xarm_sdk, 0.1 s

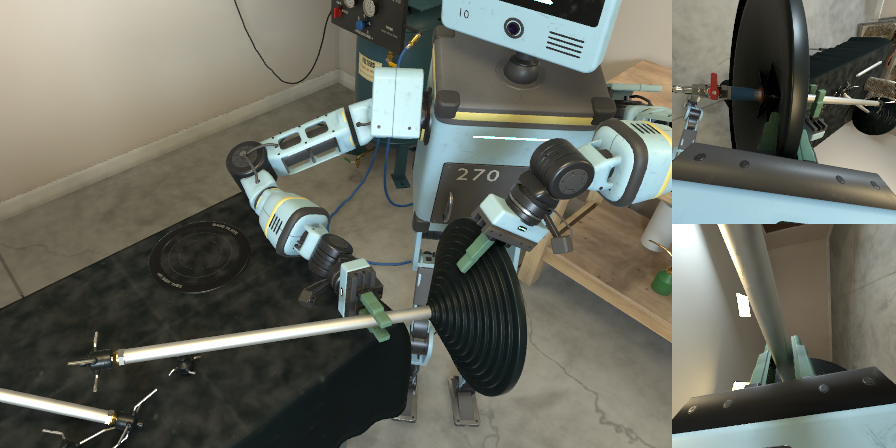R 534 -260 215, 87 49 12, 15 -3 -99, 22. L 464 -122 302, 20 -51 -84, 26 -80 55, 15. Camera 1095 -302 959, -73 -5 -68, -7 100 1
right.set_servo_cartesian([534.3, -260.0, 214.6, -83.0, -5.5, -61.3])
right.set_gripper_position(167)
left.set_servo_cartesian([464.0, -122.1, 302.1, 146.7, -1.5, 18.9])
left.set_gripper_position(119)

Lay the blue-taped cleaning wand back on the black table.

right.set_servo_cartesian([533.7, -259.9, 214.7, -82.9, -5.7, -61.3])
right.set_gripper_position(0)
left.set_servo_cartesian([463.8, -121.6, 307.7, 143.5, -1.7, 18.9])
left.set_gripper_position(428)
